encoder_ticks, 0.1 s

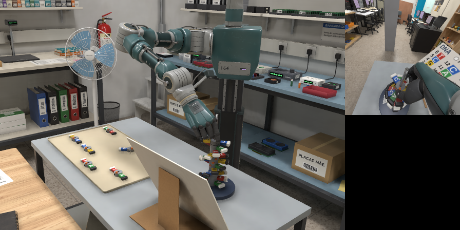R joints 100 39 -114 95 105 -28 25, 576 2 1029, -21 36 -91, 86 51 1, 13, tips 15 28 124, 15 66 125, 7 45 63, -10 43 56, -22 41 51. Torso joints 759. Base. Camera 1581 106 1457, -92 -22 -33, -24 97 2
3183,2490,752,3130,3242,1727,2331,13,15,28,124,15,66,125,7,45,63,-10,43,56,-22,41,51,759,0,0,2048

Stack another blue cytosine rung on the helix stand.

3193,2489,742,3131,3252,1731,2327,0,15,29,124,15,67,125,7,45,63,-10,44,56,-21,41,51,756,0,0,2048
